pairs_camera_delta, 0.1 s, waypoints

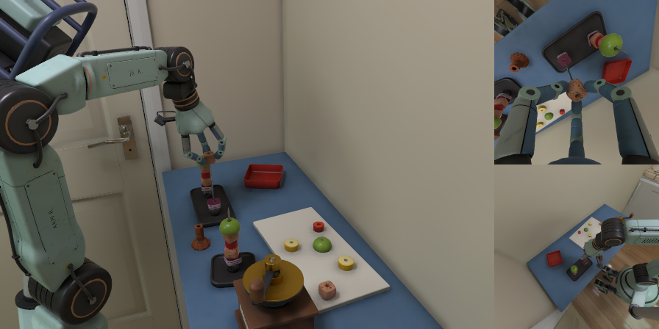R -96 -25 1020, 26 76 60, 66 -59 46, 28, tips 0 -23 146, 19 11 146, -18 11 146. Base. Camera 605, -5 -90 -44

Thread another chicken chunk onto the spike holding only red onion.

position x=+2 y=+28 z=+13 rotation rx=+0.1 ry=+0.3 rz=+0.3 grip=-15 thumb thumb_x=+0 thumb_y=+5 thumb_z=-1 index index_x=-5 index_y=-2 index_z=-2 middle middle_x=+6 middle_y=-3 middle_z=-3 | base forward=+0 left=+0 turn_left=+0.0
